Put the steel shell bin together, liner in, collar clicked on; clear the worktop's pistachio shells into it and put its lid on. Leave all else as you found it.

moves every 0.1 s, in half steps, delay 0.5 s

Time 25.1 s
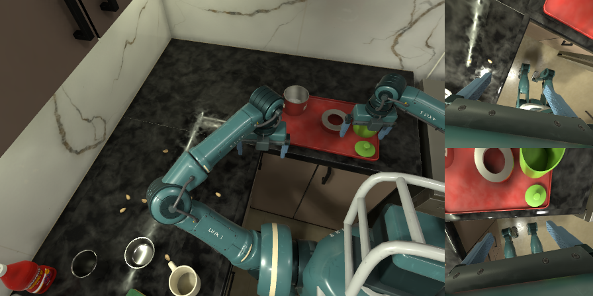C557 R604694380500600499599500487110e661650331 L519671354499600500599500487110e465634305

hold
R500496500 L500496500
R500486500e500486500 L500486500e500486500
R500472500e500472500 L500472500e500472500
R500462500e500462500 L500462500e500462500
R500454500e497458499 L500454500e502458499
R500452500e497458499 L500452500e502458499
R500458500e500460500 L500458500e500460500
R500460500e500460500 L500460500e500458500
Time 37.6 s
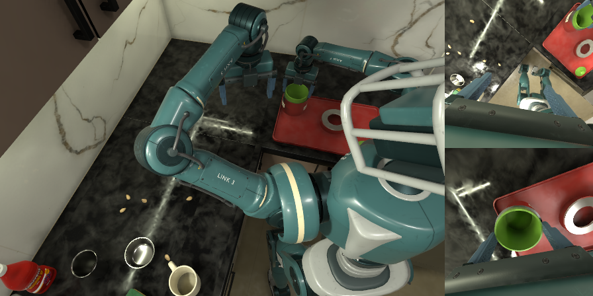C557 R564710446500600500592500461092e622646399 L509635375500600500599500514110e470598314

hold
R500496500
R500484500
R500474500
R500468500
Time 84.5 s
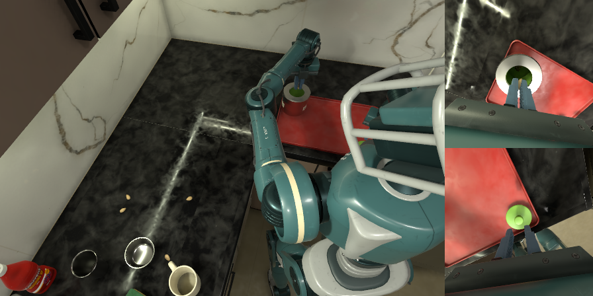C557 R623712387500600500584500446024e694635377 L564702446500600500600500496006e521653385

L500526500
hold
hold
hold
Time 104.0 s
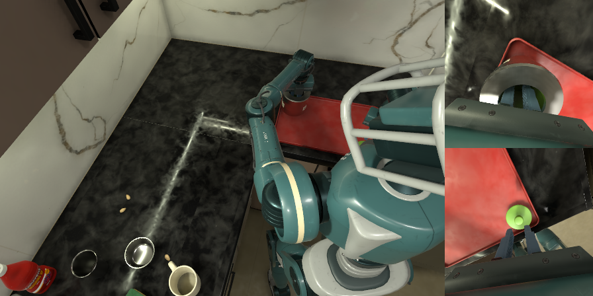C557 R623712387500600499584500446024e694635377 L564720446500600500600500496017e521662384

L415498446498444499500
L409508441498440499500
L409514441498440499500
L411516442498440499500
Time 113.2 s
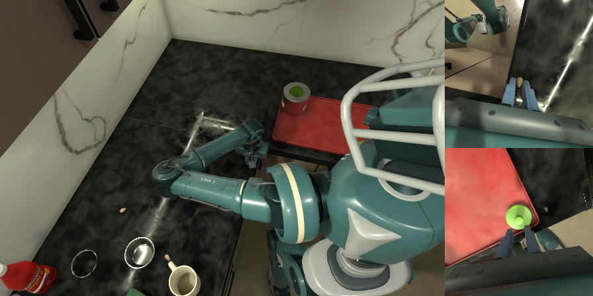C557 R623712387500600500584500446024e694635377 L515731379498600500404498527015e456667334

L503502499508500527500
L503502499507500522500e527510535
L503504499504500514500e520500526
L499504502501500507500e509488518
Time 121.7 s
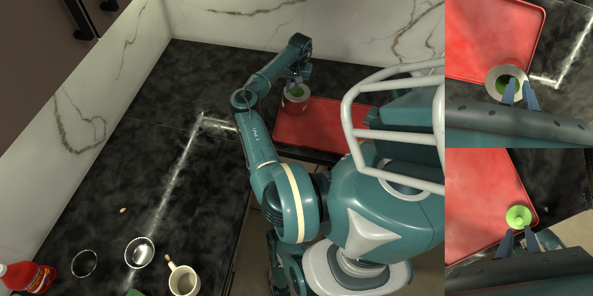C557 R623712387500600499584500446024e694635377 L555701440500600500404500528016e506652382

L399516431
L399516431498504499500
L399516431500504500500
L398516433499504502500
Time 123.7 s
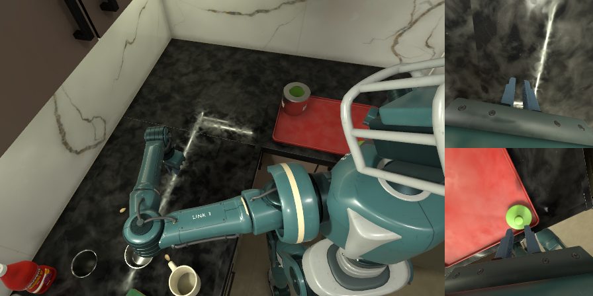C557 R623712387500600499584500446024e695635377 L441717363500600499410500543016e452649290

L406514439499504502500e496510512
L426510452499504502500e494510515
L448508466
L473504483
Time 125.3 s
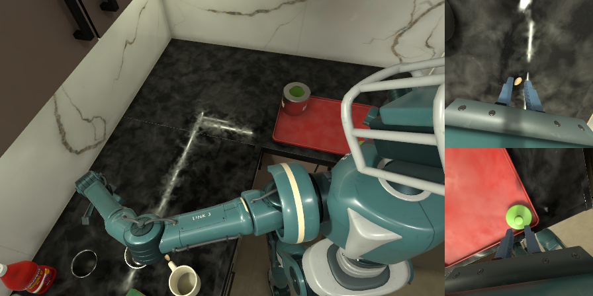C557 R623712387500600500584500446024e694635377 L396728334500600500413500550024e452649289

L500498500500496500500
L497498501502474501497
L500498500500452500500
L501498498500442500500
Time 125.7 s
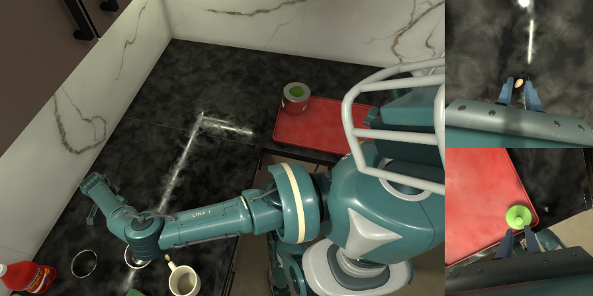C557 R623712387500600500584500446024e694635377 L397731335500600500413500550024e451650291

L500500500500440500500
L500500500500440500500
L499500502501440498500
L500500500501440498497
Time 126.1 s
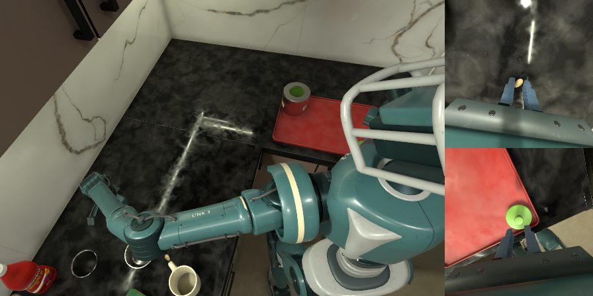C557 R623712387500600499584500446024e694635377 L397731335500600500409500542018e451650290

L504500502500444500500
L524500510500466500500
L548500521e506496476
L567500526e507494474
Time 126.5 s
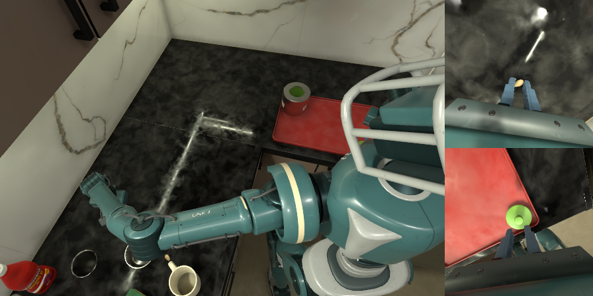C557 R623712387500600500584500446024e694635377 L397731335500600500400500498018e451649290

L578500532e506496476
L582500534
L581500536501500498500
L582500534
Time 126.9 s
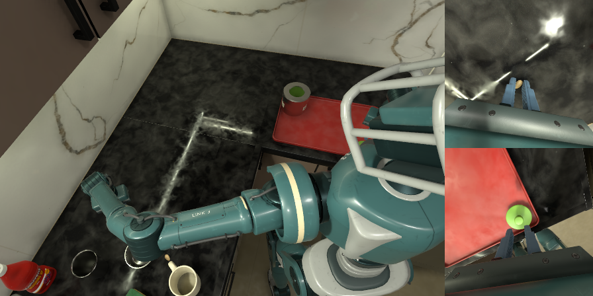C557 R623712387500600500584500446024e694635377 L399731336500600500408500461015e452648289

L583500535
L582500534
L582500534
L582500534499500497500
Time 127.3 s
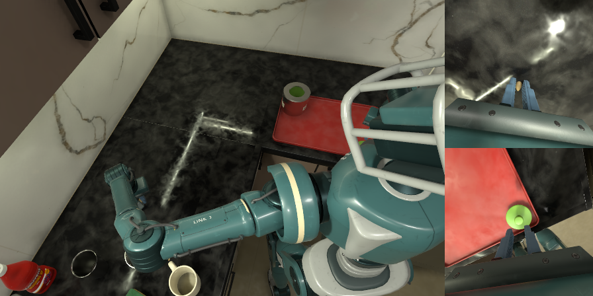C557 R623712387500600500584500446024e694635377 L415731343499600500408499461015e453647284

L582500534
L582502534
L582500534
L582500534
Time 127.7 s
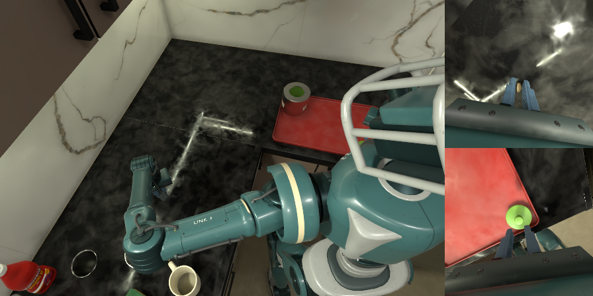C557 R623712387500600500584500446024e694635377 L433731350499600500408499461015e453646284

L582500534
L582500534
L582500534
L580500533498500499500
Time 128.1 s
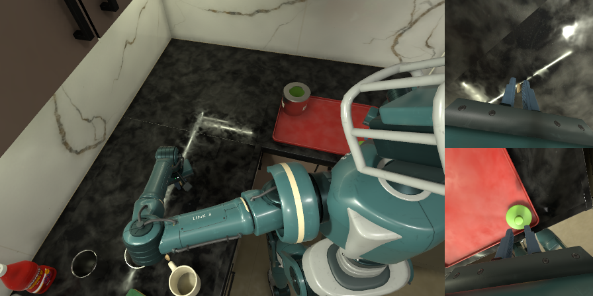C557 R623712387500600500584500446024e694635377 L451731358500600500408500461015e452647288

L582500534
L580500533
L580500533501502498500e506520571
L574500532501510498500
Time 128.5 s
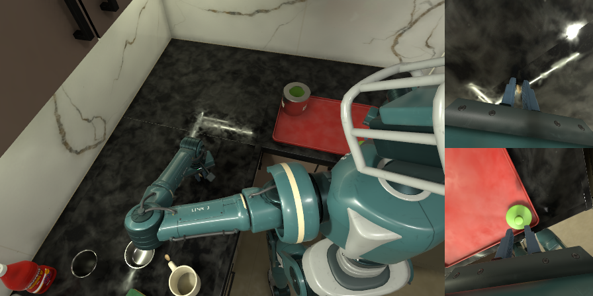C557 R623712387500600500584500446024e694635377 L469731366500600500408500461015e450651297

L567500528500522500500
L556500518500536500500
L545500510500546500500
L536500505500550500500
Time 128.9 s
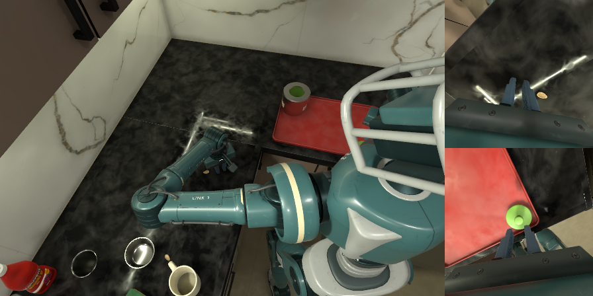C557 R623712387500600500584500446024e694635377 L488731374500600500408499461015e450657311

L530500502500550500500
L528500499501548498500
L525500495501544498500
L514502496500528500500
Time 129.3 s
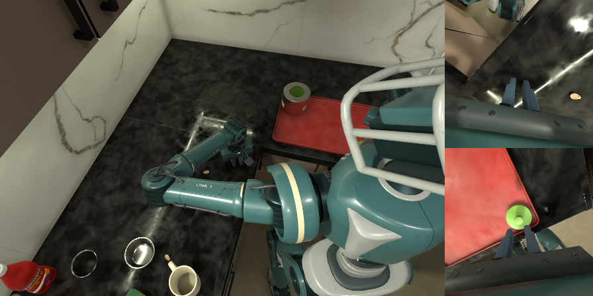C557 R623712387500600500584500446024e694635377 L502731380500600500403500476015e452660326

L504504497
L500504500
hold
hold
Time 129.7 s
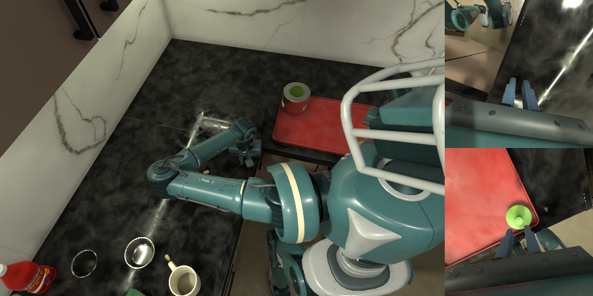C557 R623712387500600500584500446024e694635377 L510731380500600500401500514015e454662331

L496478500500508500500
L488456498500518500500
L462454491502532501500
L436466484503544499500
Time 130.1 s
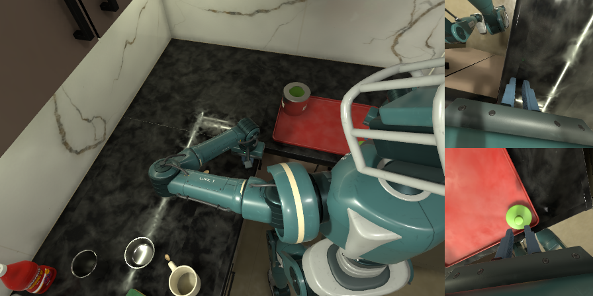C557 R623712387500600500584500446024e694635377 L511731380500600500404500526015e455663333

L418480480501552498500
L411492480500554500500
L408500481502556501500
L409504479502556501500
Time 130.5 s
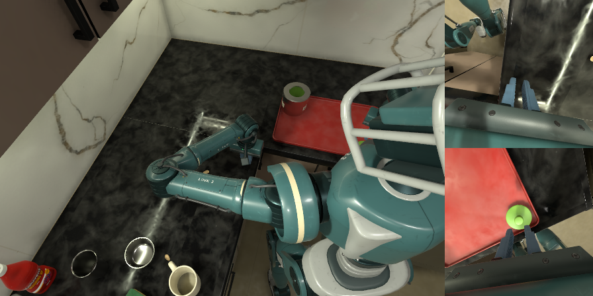C557 R623712387500600499584500446024e694635377 L509725379500600500407500536015e454661331

L409506479501556503500
L413506481501554503500
L429504485500544500500
L448504486500530500500
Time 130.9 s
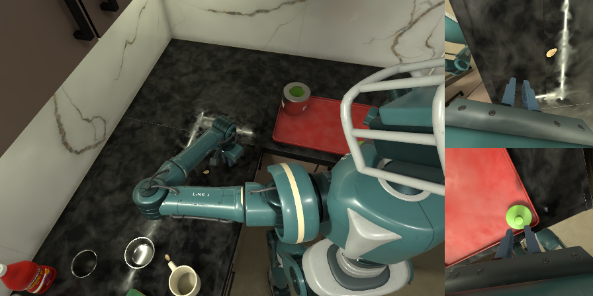C557 R623712387500600499584500446024e694635377 L491722375500600500428500569015e450656315

L474502493501516503500
L492500498
L499500502500502500500
hold
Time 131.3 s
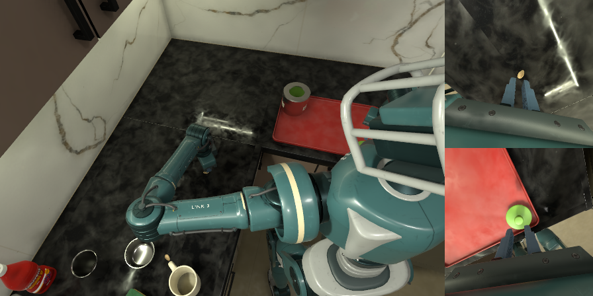C557 R623712387500600500584500446024e694635377 L471723370500600500461500592015e450652301

L502500501
hold
hold
L516512504500506500509
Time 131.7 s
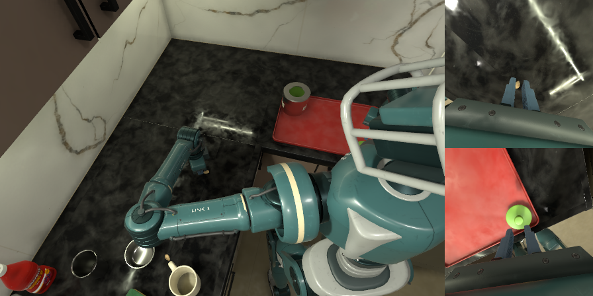C557 R623712387500600500584500446024e694635377 L466723369500600500471500596015e450651297

L529526506500512500500
L522534505500512500500
L512534502500510500500
L504526502
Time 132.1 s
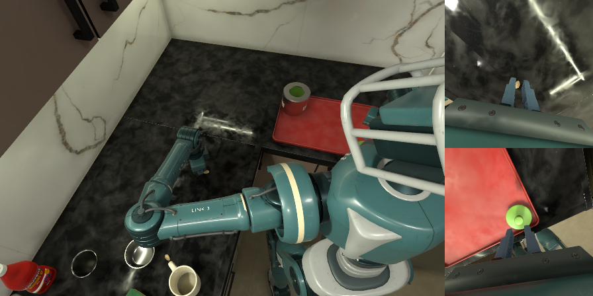C557 R623712387500600500584500446024e694635377 L466723369500600500471500596015e450651297

L502516501
L500508500
hold
hold
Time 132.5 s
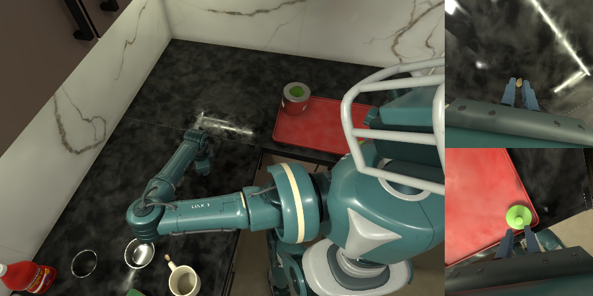C557 R623712387500600500584500446024e694635377 L471729370500600500479500598019e450652300

L500500500500500500497
L500498500
L500498500500500500497
hold
L500498500500500500497
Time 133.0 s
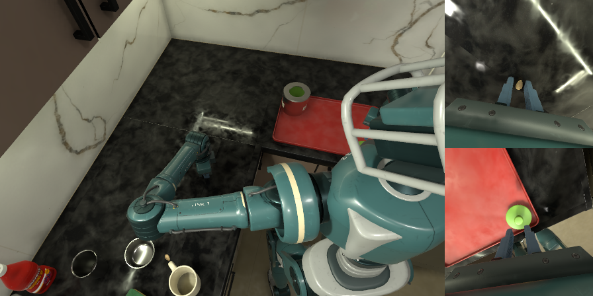C557 R623712387500600500584500446024e694635377 L471731370500600500480500598024e450653302

hold
L500500500500500500497
hold
L500500500500500500497
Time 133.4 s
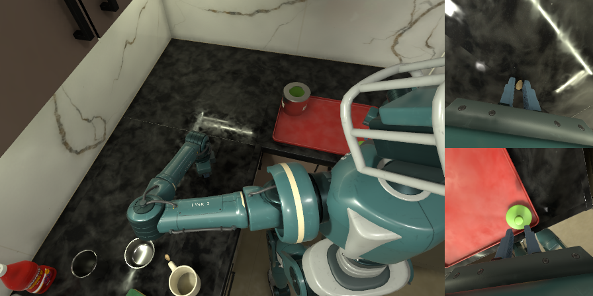C557 R623712387500600499584500446024e694635377 L471731370500600500480500598018e450653302

hold
hold
L504472502500500500496
L511442508500500500509
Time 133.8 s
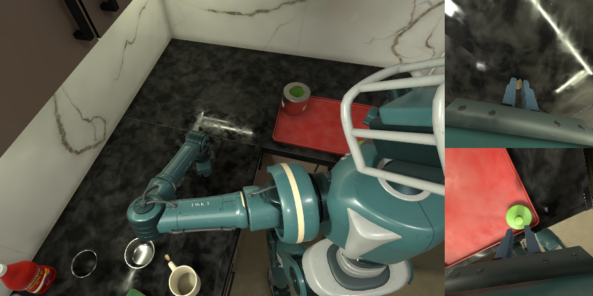C557 R623712387500600500584500446024e694635377 L471731370500600500480500598013e450653302

L535432528
L558438549
L576456562e501510589
L585472570e508504606
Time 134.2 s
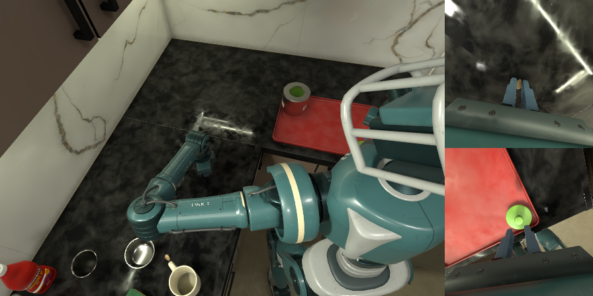C557 R623712387500600500584500446024e694635377 L471731370500600500480500598012e450653302

L590480574e516506610
L590482574
L591484573
L592486573
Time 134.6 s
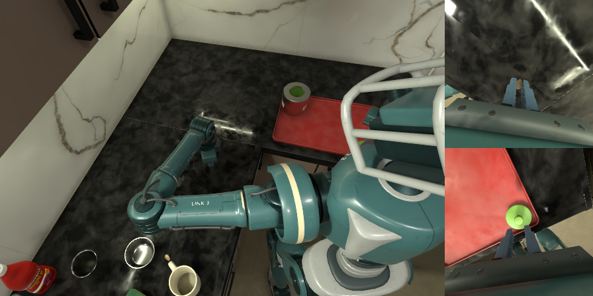C557 R623712387500600500584500446024e694635377 L478718376500600500480500598012e450653307

L591486575
L590484574
L590484574501502498500
L590486574e578490584
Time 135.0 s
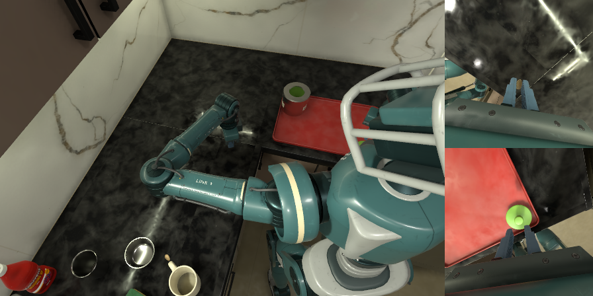C557 R623712387500600500584500446024e694635377 L498712393499600500480500598012e453655332

L590486574
L591484575
L591484575
L590484574
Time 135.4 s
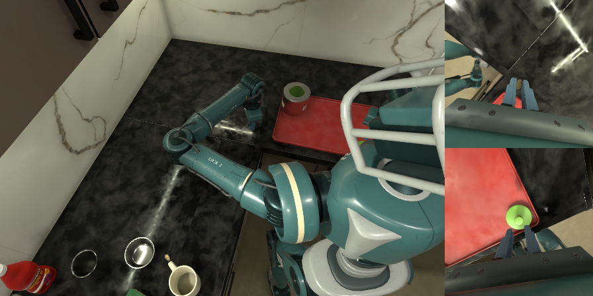C557 R623712387500600500584500446024e694635377 L518709409499600500480500598012e466656355

L586484572
L581486570
L565490557
L545492539
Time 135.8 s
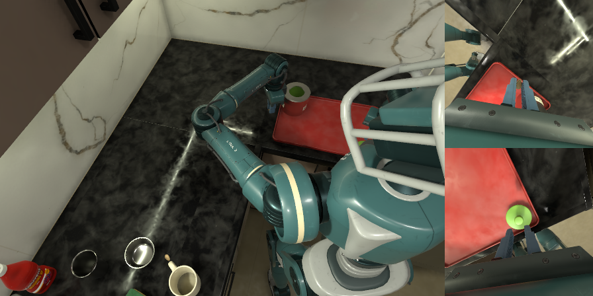C557 R623712387500600500584500446024e694635377 L539706426500600499480501598012e485654373

L521496520
L505500507502500501500
hold
hold
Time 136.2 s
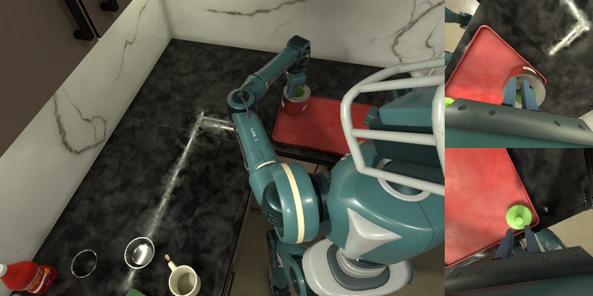C557 R623712387500600500584500446024e694635377 L558702441500600499480501598012e511651383

L498528499
L497558501
L497572501
L500572500
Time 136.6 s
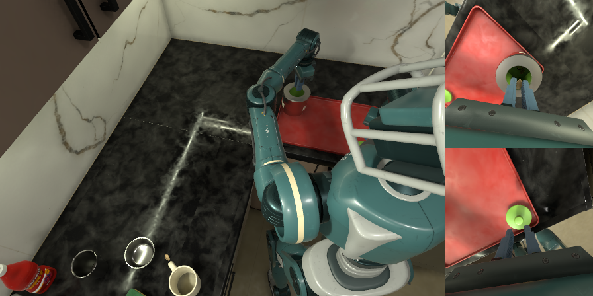C557 R623712387500600500584500446024e694635377 L565701446500600500480500598012e521650385

L500562500
L500546500
L500526500
hold
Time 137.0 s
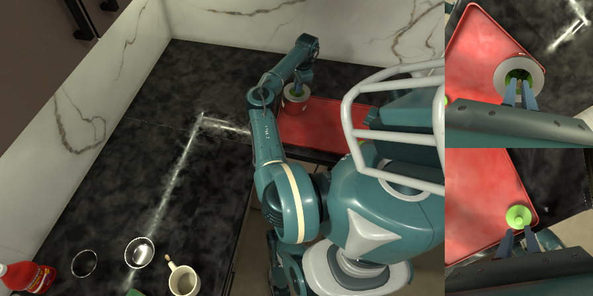C557 R623712387500600500584500446024e694636377 L564707447500600500480500598012e521653385

hold
hold
L500500500500500500510
L500500500500500500505
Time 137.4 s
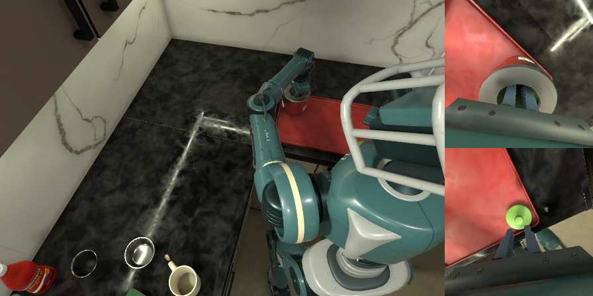C557 R623712387500600500584500446024e694635377 L564721447500600500480500598012e522660385

hold
hold
hold
hold
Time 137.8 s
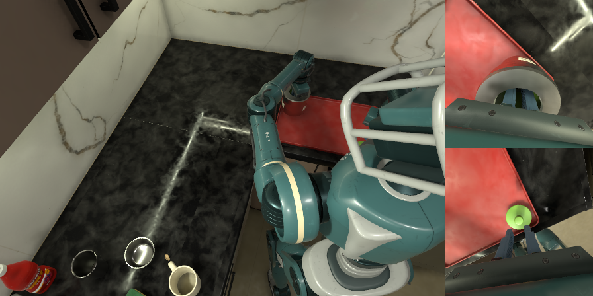C557 R623712387500600500584500446024e694635377 L564722447500600500480500598014e522661385

hold
L500470500
L500438500
L500422500
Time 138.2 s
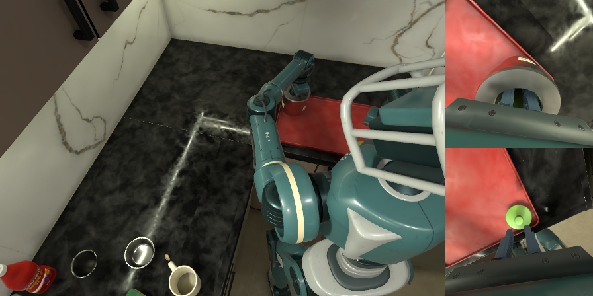C557 R623712387500600500584500446024e694635377 L564722447500600500480500598017e522661385

L497422496
L486436479500504500500
L468458458500508500500
L446482435500512500500
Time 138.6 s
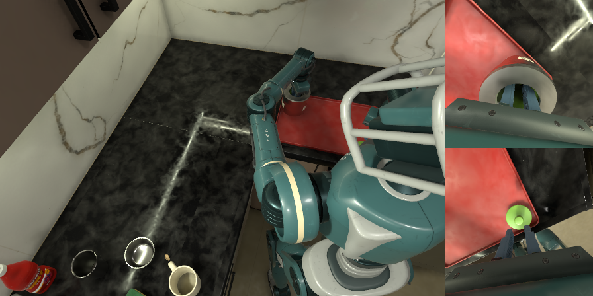C557 R623712387500600499584500446024e694636377 L564718447500600500480500598017e522660385

L432498414498514499500
L426508405498514499500
L424512404498516499500
L424512404497516501500
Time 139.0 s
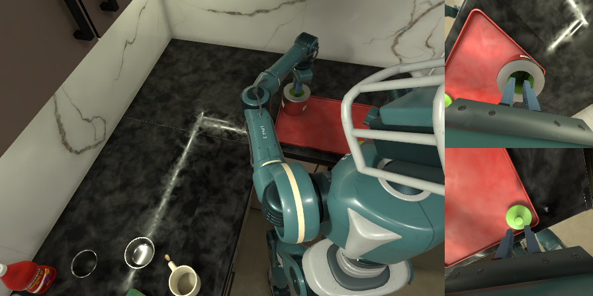C557 R623712387500600500584500446024e694635377 L562702443500600500483500598017e517651385

L424514404497516501500
L424514404497516501500
L424514404498516499500
L424514404498516499500
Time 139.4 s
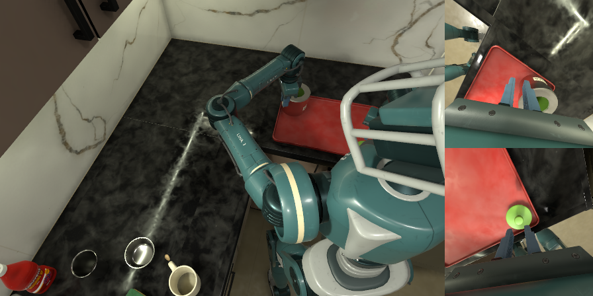C557 R623712387500600499584500446024e695636377 L547702425500600501493499600017e493652377

L424514404497516501500
L425512406497516501500
L425512406498514499500
L423514405500514500500
